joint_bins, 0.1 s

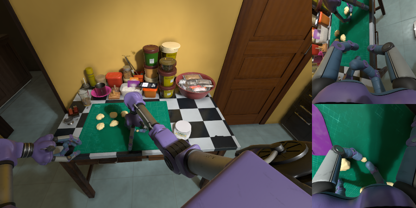R joints 36 5 59 42 -116 -8, 681 -307 3, 0 0 -100, 72 69 0, 20, tips 0 -19 163, 146 0 157, 0 20 162, -141 0 162. L joints 34 -1 62 86 -113 43, 684 48 108, 3 -76 -64, -100 -4 0, 36, tips 0 27 179, 35 0 179, 0 -28 179, 26 0 114. Camera 90 -48 779, 63 -43 -65, -57 -82 0

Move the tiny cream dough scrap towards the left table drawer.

128 128 128 128 128 128 15 128 129 128 128 128 128 128 127 128 128 128 128 128 128 128 128 128 128 47 128 128 128 128 128 128 128 128 128 128 128 128
